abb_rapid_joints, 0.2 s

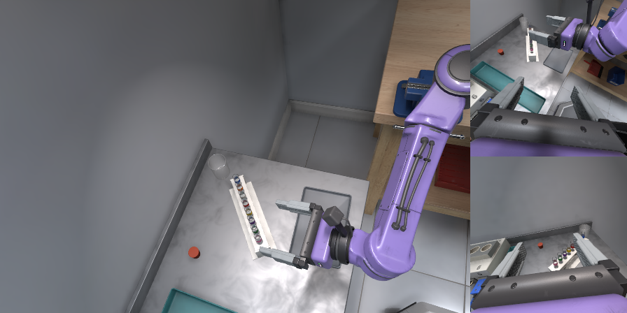R joints 99 43 64 127 -26 97 79, 567 -124 219, 97 -3 -23, -3 -100 0, 94. L joints 159 43 25 133 -14 -18 136, 435 71 261, 30 -68 -67, -92 -38 -2, 94. Torso joints 768. Camera 440 69 884, 34 -42 -84, -92 -34 -20
T_ROB_R: MoveAbsJ [98.6,43.5,63.9,126.7,-25.7,96.6,79.3], vmax, fine, tool0;
T_ROB_R: g_MoveTo 93.9;
T_ROB_L: MoveAbsJ [158.5,42.8,24.9,132.6,-14.4,-18.2,136.1], vmax, fine, tool0;
T_ROB_L: g_MoveTo 94.0;
Set_torso [767.7];

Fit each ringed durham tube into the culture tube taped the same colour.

T_ROB_R: MoveAbsJ [100.5,44.3,64.1,129.8,-25.1,99.3,77.6], vmax, fine, tool0;
T_ROB_R: g_MoveTo 94.0;
T_ROB_L: MoveAbsJ [158.5,42.7,25.0,132.6,-14.4,-18.2,136.1], vmax, fine, tool0;
